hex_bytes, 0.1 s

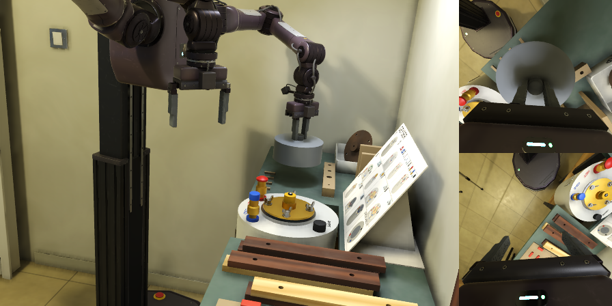R -53 272 1045, 0 100 -1, 88 1 48, 110. L 271 448 1585, 0 100 0, 83 0 55, 31. Base. Camera 1430, 2 31 95, 100 -6 0

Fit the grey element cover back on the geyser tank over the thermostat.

80080080080080080000072B7377A27F58057FBFF0800800800
